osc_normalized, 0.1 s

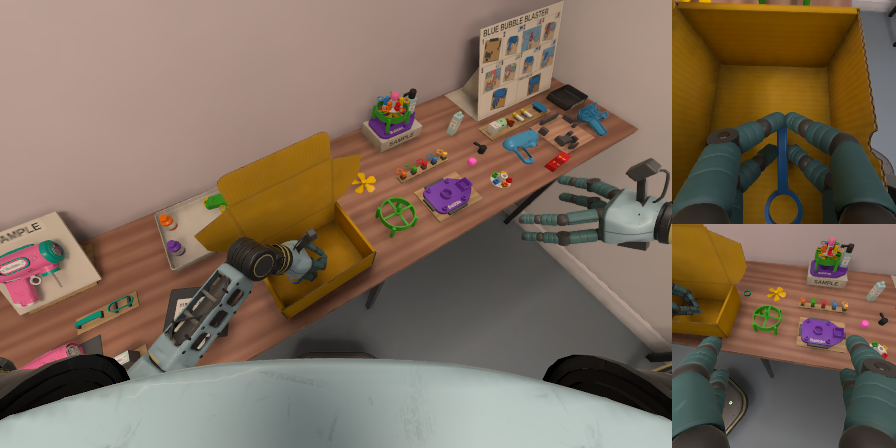R 386 -385 307, 59 49 -64, 64 -77 0, 112, tips 19 -66 131, 19 66 131, -19 66 131, -19 -66 131. L 384 48 69, 33 -49 -81, -83 -56 1, 0, tips 19 7 130, 19 -6 130, -19 -13 132, -19 10 131. Base. Head 0 60. Camera 118 -2 711, 50 0 -87, 0 -100 0

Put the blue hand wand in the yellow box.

[0.000, 0.000, 0.000, 0.000, 0.000, 0.000, -1.00, 0.000, 0.000, 0.000, 0.000, 0.000, 0.000, 0.000, 0.000, 0.000, 0.000, 0.000, 0.000, 0.004, -0.006, -0.049, 0.000, 0.000, 0.000, 1.00, 0.000, 0.000, 0.000, 0.000, 0.000, 0.000, 0.000, 0.000, 0.000, 0.000, 0.000, 0.000, 0.000, 0.000, 0.000, 0.000, 0.000]
